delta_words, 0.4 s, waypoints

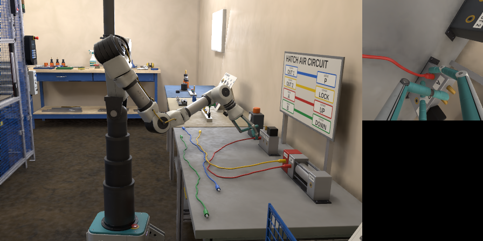R 378 494 1711, 60 80 4, 80 -60 6, 54, tips 0 53 154, 20 12 200, -21 12 200. Base. Camera 545, 0 23 97, 100 -1 0

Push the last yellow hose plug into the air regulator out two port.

R left 15 up 20 close 1t500500501i499499500m501499500 B500500500
